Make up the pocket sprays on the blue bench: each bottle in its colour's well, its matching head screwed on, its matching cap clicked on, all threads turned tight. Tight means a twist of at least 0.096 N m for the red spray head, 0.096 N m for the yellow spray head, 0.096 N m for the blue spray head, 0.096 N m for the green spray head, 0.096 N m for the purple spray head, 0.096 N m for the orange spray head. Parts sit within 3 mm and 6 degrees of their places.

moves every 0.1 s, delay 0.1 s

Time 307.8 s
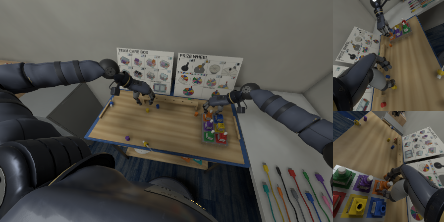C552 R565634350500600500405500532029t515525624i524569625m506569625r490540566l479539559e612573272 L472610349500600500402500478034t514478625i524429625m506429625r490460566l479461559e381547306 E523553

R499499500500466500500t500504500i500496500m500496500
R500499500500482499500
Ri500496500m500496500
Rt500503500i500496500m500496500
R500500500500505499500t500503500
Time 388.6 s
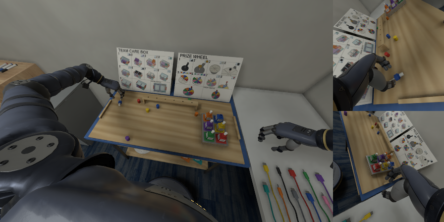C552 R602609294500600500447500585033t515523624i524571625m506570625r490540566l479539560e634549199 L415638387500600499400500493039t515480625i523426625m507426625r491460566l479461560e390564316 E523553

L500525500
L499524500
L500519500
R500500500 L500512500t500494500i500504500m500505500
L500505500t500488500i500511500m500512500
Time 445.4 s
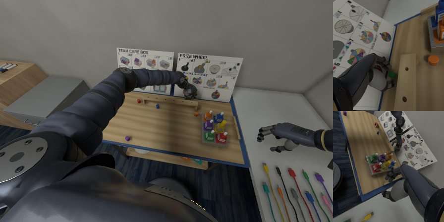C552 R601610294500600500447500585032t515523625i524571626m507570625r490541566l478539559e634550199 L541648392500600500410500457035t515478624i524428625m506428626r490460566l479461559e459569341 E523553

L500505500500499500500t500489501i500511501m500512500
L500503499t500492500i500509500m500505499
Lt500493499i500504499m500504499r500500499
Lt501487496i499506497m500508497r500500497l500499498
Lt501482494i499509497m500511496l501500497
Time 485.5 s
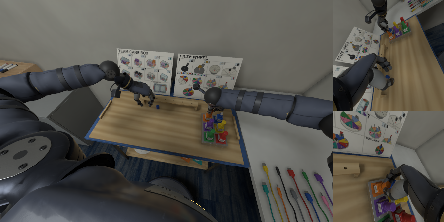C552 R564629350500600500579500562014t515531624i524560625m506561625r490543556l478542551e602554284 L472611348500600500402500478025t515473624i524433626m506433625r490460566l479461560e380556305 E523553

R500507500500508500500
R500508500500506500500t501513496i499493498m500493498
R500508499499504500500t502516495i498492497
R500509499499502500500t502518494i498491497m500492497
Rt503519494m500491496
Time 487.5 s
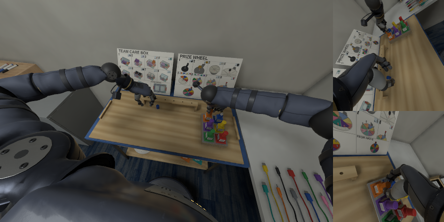C552 R564629350501600500586500551015t515531624i524560625m507561625r490543556l478542551e599555286 L473614350501600506401502484032t515477624i524430626m506429625r490460566l479461560e381556306 E523553

R500502500t500503499i500499499m500499499 L510530524518519499500
Rt500499500i500501500m501501500 L511533525519521499500
Rt500498500i500502500m501502500 L511533525519521499500
R500498500t500497500i500503500m500503500 L510531523517519499500
R500489500t500497500i500503500m500503500 L507526519513513499500
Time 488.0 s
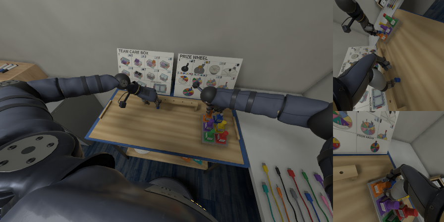C552 R564630350501600500586500551018t515529624i524562625m507563625r490543556l478542551e599556286 L479629364509594534402503520035t515478624i523428626m506428625r490460566l479461560e388563314 E523553

R502478498500498500500i500503500m500503500 L505521515508508499500
R508476489500491500500r500498503l500500503 L504515509504504500500
R514480478500482500500i500502500m500502500r500498506l501498505e533480474 L503509505
R522486468500474500500r500500505l500499503e543481461 L501504502
R526490461499469500500r500500503l501498504e548483449 L501501500
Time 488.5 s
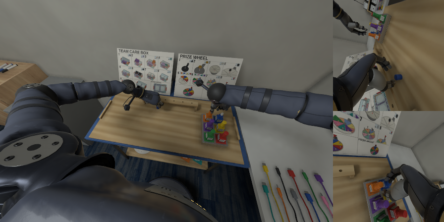C552 R567622346501600500578500562025t515527624i524566625m507567625r490541559l478541554e607550280 L482640371516589544406500534035t515478624i523428626m506428625r490460566l479461560e393569317 E523553

R527492458499467501500r500500502l500499504
R527491458500466501500m499500500r500500502l501499503
R527492458500466501500r500500502l500500502
R527492459499467500500r500500502e528494426
R526493461499468500500r500500502l500500501
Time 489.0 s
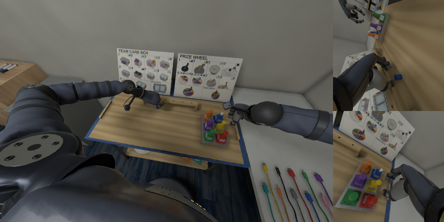C552 R581617324501600500529500596026t515526624i524567625m506568625r490541564l479539558e630544247 L482640371516588544406500534035t515478624i523428626m506428625r490460566l479461560e393569317 E523553

R525493463499469501500
R524494465500471501500r500499501
R522494468500473500500
R520494470500475500500 L500500500
R519495473499478500500
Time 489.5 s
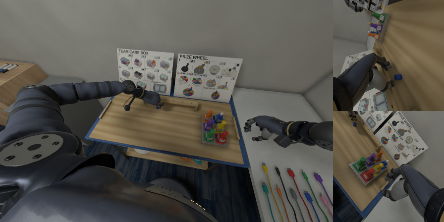C552 R594613305501600500475500597026t515526624i524567625m506568625r490540566l478539559e636545213 L482640371516588544406500534035t515478624i523428626m506428625r490460566l479461560e393569318 E523553

R516496478499481500500
R511497484499486500500
R506498491499492501500
R503499496499496500500
hold
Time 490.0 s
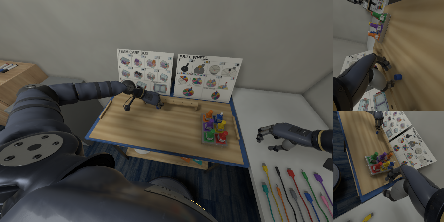C552 R601611295500600500448500585026t515526624i524567625m506568625r490540566l478539559e634549200 L482640371516588544406500534035t515478624i523428626m506428625r490460566l479461560e393569318 E523553

hold
hold
hold
L501508505
L502517509
L503522511500500499500
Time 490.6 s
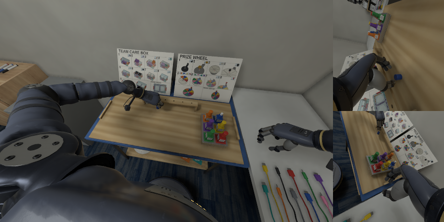C552 R601611294500600500447500585026t515526624i524567625m506568625r490540566l478539559e634549200 L482641372516588544406500534035t515478624i523428626m506428625r490460566l479461560e394570318 E523553

L503522511
L502517508501500500500e509507506
L502510505t500497500i500505500m500504500
L501504503t500489500i500512500m500512500
L500502501500499500500t501496499i500503499m500502499l500500499
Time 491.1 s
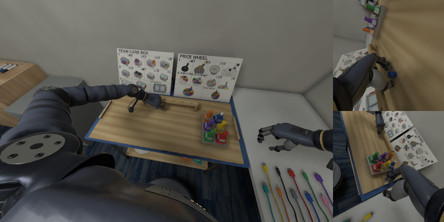C552 R601611294500600500447501585026t515526624i524567625m506568625r490540566l478539559e634549200 L484650377516588545406500534034t515477624i523429626m506429625r490460566l479461560e398575321 E523553

Lt500499501i500503500m500502500l500501500
Lt500498501i500504500m500504500
Lt500498500i500504500m500504500
Lt500494500i500504500m500505500
L500500500500501500500t501493498i500503499m500502499r500500499l500499499
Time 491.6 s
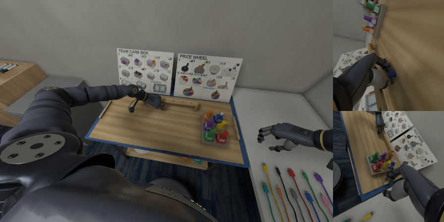C552 R601611294500600500447501585026t515526624i524567625m506568625r490540566l478539559e634549200 L484651377516588545406500533019t515471625i524438626m506438625r490460566l479461560e399575321 E523553

Lt501485496i499507498m500505498r500500497l501499498
Lt502480493i498511496m499508496l501500497
Lt502482494i498510496r500500497l501500497
Lt502482494i498511496m499509496r500500497
Lt502482494i498512496r500500497l501500498
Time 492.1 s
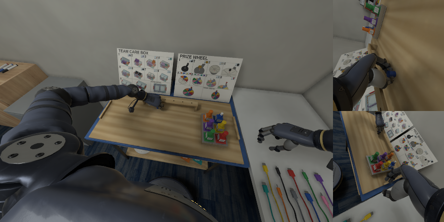C552 R601611294500600500447501585026t515526624i524567625m506568625r490540566l478539559e634549200 L484651377516588545406500534014t515468624i523438625m506439625r490460563l479461557e399575321 E523553

Lt502481493m500509496r500500497l500500498
hold
Lr500499497l500500498
hold
Lt502481494r500499498l500499498
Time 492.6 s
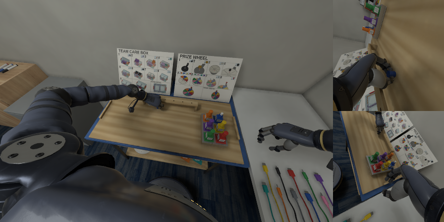C552 R601611294500600500447501585026t515526624i524567625m506568625r490540566l478539559e634549200 L484651377516588545406500534014t515468624i523438625m506439624r490460559l479461553e399575321 E523553

hold
hold
Lt501482494m500508497r500499499l500499499
L499497499
L498488494t501483494i499511496m500507497l500499499
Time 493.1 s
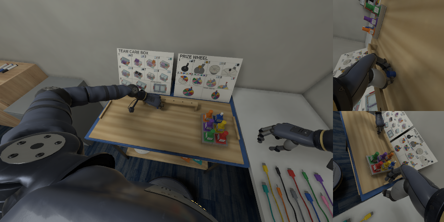C552 R601611294500600500447501585026t515526624i524567625m506568625r490540566l478539559e634549200 L484651377516588545406500534014t515468624i523439625m506439624r490459557l478459552e399575321 E523553

L497476489t502483495i499510497r499499499
L499465485
L503456484t501489497i499507498m500505498r500499499
L514452487
L525453490r500499500
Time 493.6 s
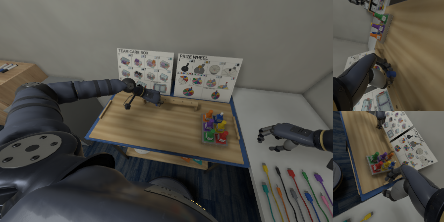C552 R601611294500600500447501585026t515526624i524567625m506568625r490540566l478539559e635549200 L484634371516588545406500534015t515469624i524439625m506439625r490458556l478458551e393568318 E523553

L535463491t501490497m500504498e514490515
L543475490499500500500
L551487487i498506498
L556495485498500499500t502489497m500504499
L558499485
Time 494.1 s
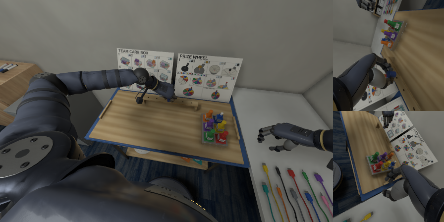C552 R601611294501600500447501585026t515526624i524567625m506568625r490540566l478539559e634549200 L506620365516588544406501534015t514469624i524439625m506439624r490457556l478458551e401565326 E523553

L558499486t502487497i499508498m500505499
L558499486499500500500t502485496m499506498e548505521
L559499485t502484495i498510497m499507497e553503519
L559500485499500500500
L558500485t501487496i498509497m500506497
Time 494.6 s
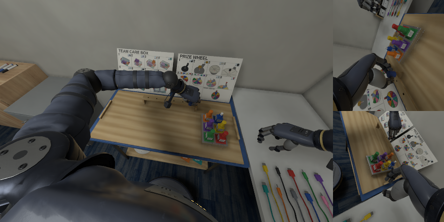C552 R601611294501600500447501585026t515526624i524567625m506568625r490540566l478539559e634549200 L537620357516590542406501534014t515468624i524439626m506439625r490457556l478458551e426568338 E523553

L558499485499500499500t501488497m500505498
L557499485i499508497
L556499485m500504498
L553500486499500500500t501488497e554501495
L545502488i499507498e545500493
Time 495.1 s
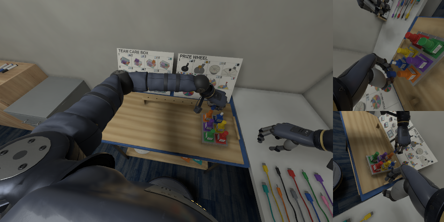C552 R601611294501600500447501585026t515526624i524567625m506568625r490540566l478539559e634549200 L568619350516590540406502533015t515469625i524439625m506439625r490457556l478458551e456571340 E523553

L533504492e532501493
L517508496e516504495
L505510499
L499507500
L499503500
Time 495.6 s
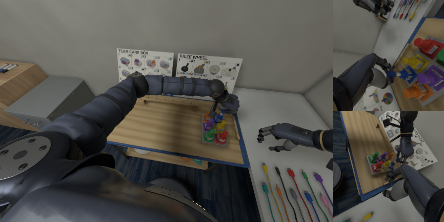C552 R601611294500600500447501585026t515526624i524567625m506568625r490540566l478539559e634549200 L580623347516591539406502533015t515469625i524439626m506439625r490457556l478458551e471573338 E523553

hold
hold
hold
Lt501489497m500504499
hold
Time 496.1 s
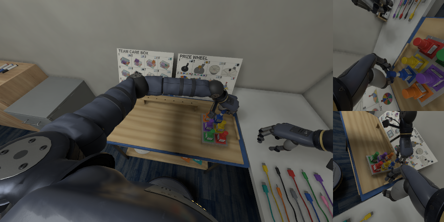C552 R601611294500600500447501585026t515526624i524567625m506568625r490540566l478539559e634549200 L580624347516590539406503533015t515469625i524439626m506439625r490457556l478458551e471573337 E523553

hold
L500501501498500501500t501490497
L500502502496500502500
L501504502495500502500
L501506501496500502500
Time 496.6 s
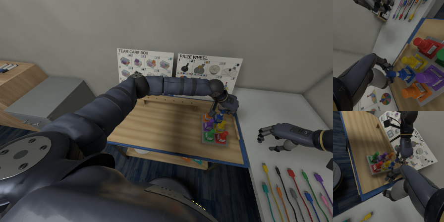C552 R601611294500600500447501585026t515526624i524567625m506568625r490540566l478539559e634549200 L580624347515592536406502533015t515469624i524439626m506439625r490457556l478458551e471573337 E523553

L500509500t501489497
L499512500499501500500
L499511500500503500500t501488497
L500507500500505500500
L500505500500508500500
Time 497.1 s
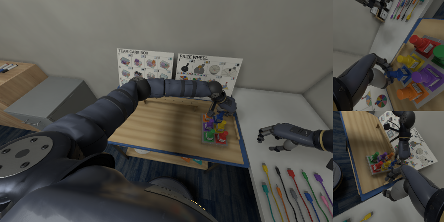C552 R601611294500600500447501585026t515526624i524567625m506568625r490540566l478539559e634549200 L580629347515593533407502536015t515469624i524439626m506439625r490457556l478458551e473576336 E523553

L499507500500509500500
L499510501500508500500
L499512500500506501500
L500509500500504501500
L499509500t503489497
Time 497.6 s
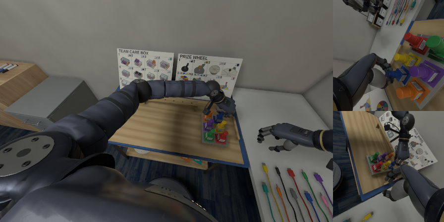C552 R601611294501600500447501585026t515526624i524567625m506568625r490540566l478539559e635549200 L580631347519593531412502548015t514469624i524439625m506439625r490457556l478458551e473578336 E523553

hold
hold
L499503501t503487497
L499498501t504486496i498507497m500504498
L499495501i498508497m500505498
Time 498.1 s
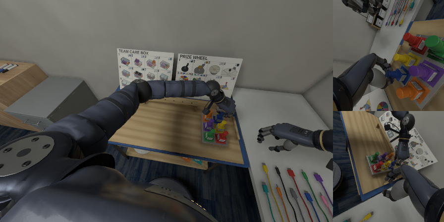C552 R601611294500600500447501585026t515526624i524567625m506568625r490540566l478539559e635549200 L580631347519593531413502549015t514469624i524439625m506439625r490457556l478458551e473578336 E523553

L500494501
L500494500t501486496
L500496499t501485495i499510497
Lt501484495e500497501
L500499500
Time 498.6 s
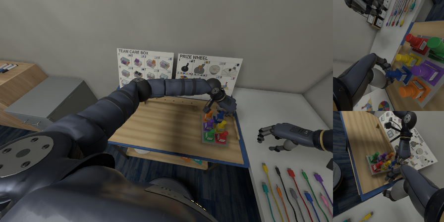C552 R601611294500600500447501585026t515526624i524567625m506568625r490540566l478539559e634549200 L580629347519593531413502549015t515469624i524439625m506439625r490457556l478458551e473577336 E523553

hold
L499499500t501486496
R499500500
hold
R500500500
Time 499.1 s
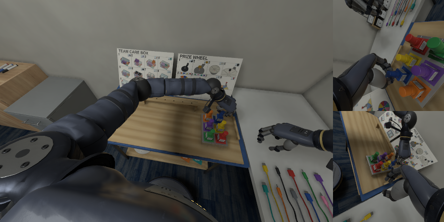C552 R601611294500600500447501585026t515526624i524567625m506568625r490540566l478539559e634549200 L580628347519593531413502549015t515469624i524439625m507439625r490457556l478458551e473576336 E523553

Lt502487496i498508497
L500502500
L500504500
L500505500
L500505500t501485496i499509497
Lt501493498i499505499m500503499
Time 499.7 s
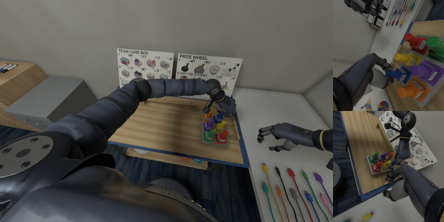C552 R601611294500600500447501585026t515526624i524567625m506568625r490540566l478539559e634549200 L580630347519593531413502549015t515469624i523439625m507439625r490457556l478458551e473577336 E523553

L499501499500501500500t500501500i499500500m500501500
Lt500502500i500498500m500498500
Lt500502500i500497500m500497500
L498495498t500503500i500496500m500496500
L496484495m500497500
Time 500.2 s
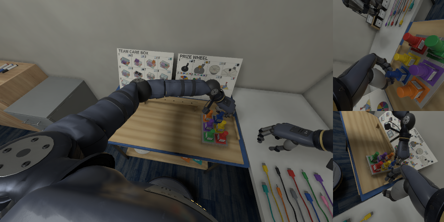C552 R601611294500600500447501585026t515526624i524567625m506568625r490540566l478539559e634549200 L580631347519593531413502549019t515471624i523437625m507437625r490457556l478458551e473577336 E523553

L487477494499498500500i500498500m500497500r500501502l500501501
L472479496497495500500i500499500r500500504l501502505e470486511
L458485499496492501500r500501503l500501504
L448490502495490501500m500499500r500502506l500501503
L443493503494489501500r500502505l500500502
